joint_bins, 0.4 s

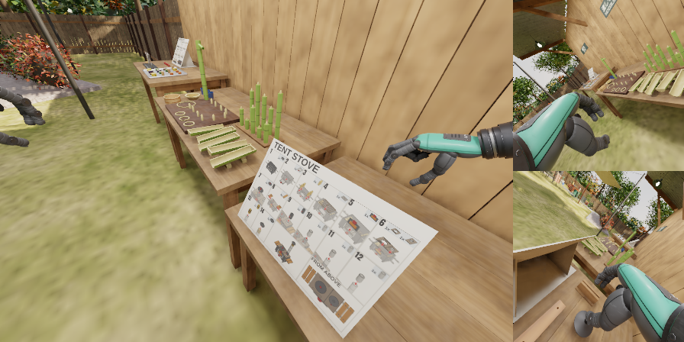R joints 65 86 -45 92 129 -58 -53, 550 -388 256, 19 22 -96, 65 70 29, 53, tips 15 13 124, 24 81 126, 7 81 125, -10 40 66, -21 39 60. L joints 98 99 -66 117 73 -44 28, 558 421 375, 47 0 -88, -88 0 -47, 34, tips 15 -22 124, 24 -72 126, 6 -71 125, -10 -40 66, -21 -39 60. Torso joints 147. Base. Head -3 23. Camera 206 -5 537, 79 -5 -61, -5 -100 1

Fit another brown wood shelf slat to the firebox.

141 71 123 73 102 44 57 142 128 128 128 128 128 128 128 128 128 128 128 128 128 128 128 128 128 128 128 128 128 128 92 128 128 128 128 128 128 128 128 128 128 128 128 128 128 128 128 128 128 128 128 128
